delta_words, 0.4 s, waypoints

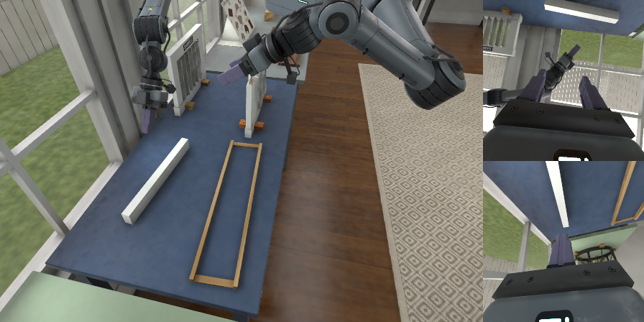R -293 533 712, -17 86 -49, 94 0 -33, 0. L -28 331 684, -76 58 29, -36 0 -93, 66. Base. Camera 767, 0 68 73, 100 0 0

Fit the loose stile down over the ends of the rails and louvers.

R down 56 open 39 L right 0 B500500500
